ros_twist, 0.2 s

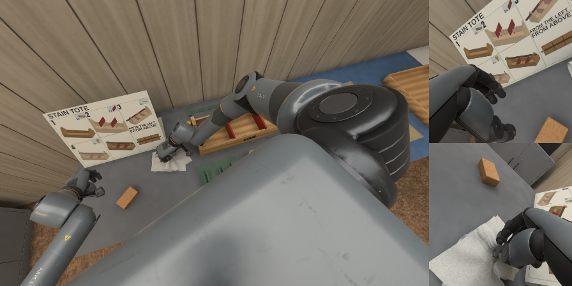R 484 -38 37, 3 -2 -100, 30 95 0, 0, tips 19 49 122, 25 63 123, 6 52 126, -14 43 56. L 466 233 197, 0 -1 -100, -100 7 0, 46, tips 17 -16 123, 26 -78 125, 6 -78 124, -13 -40 66. Base. Head -36 64. Camera 100 -36 847, 35 -26 -90, -58 -81 0

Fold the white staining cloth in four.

right_twist: {linear: {x: 0.003, y: -0.005, z: -0.006}, angular: {x: 0.00, y: 0.00, z: 0.00}}
right_gripper: {position: 0.000}
right_thumb: {thumb_x: 0.000, thumb_y: 0.000, thumb_z: 0.000}
right_index: {index_x: 0.000, index_y: 0.000, index_z: 0.000}
right_middle: {middle_x: 0.000, middle_y: 0.000, middle_z: 0.000}
right_ring: {ring_x: 0.000, ring_y: 0.000, ring_z: 0.000}
left_twist: {linear: {x: 0.000, y: 0.000, z: 0.000}, angular: {x: 0.00, y: 0.00, z: 0.00}}
left_gripper: {position: 0.046}
left_thumb: {thumb_x: 0.000, thumb_y: 0.000, thumb_z: 0.000}
left_index: {index_x: 0.000, index_y: 0.000, index_z: 0.000}
left_middle: {middle_x: 0.000, middle_y: 0.000, middle_z: 0.000}
left_ring: {ring_x: 0.000, ring_y: 0.000, ring_z: 0.000}
cmd_vel: {linear: {x: 0.000, y: 0.000}, angular: {z: 0.00}}
head: {pan: 0.00, tilt: 0.00}
